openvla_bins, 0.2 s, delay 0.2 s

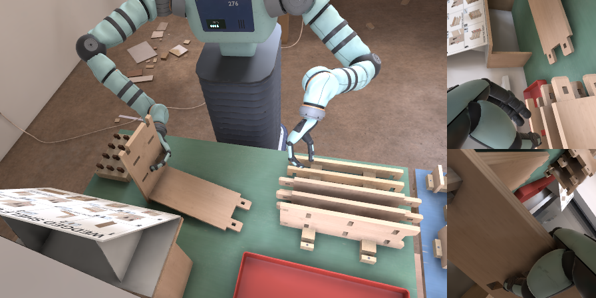R -227 55 925, -44 75 -49, 90 35 -28, 7, tips 14 27 104, 19 45 105, 4 47 105. L 219 31 798, 37 89 27, 90 -41 13, 20, tips 13 -23 105, 18 -56 106, 3 -55 106. Base. Camera 1692, -15 -57 -81

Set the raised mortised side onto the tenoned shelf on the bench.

128 128 128 128 128 128 0 128 128 128 128 128 128 128 128 128 136 129 124 139 90 110 64 128 128 128 128 128 128 128 128 128 128 128 128
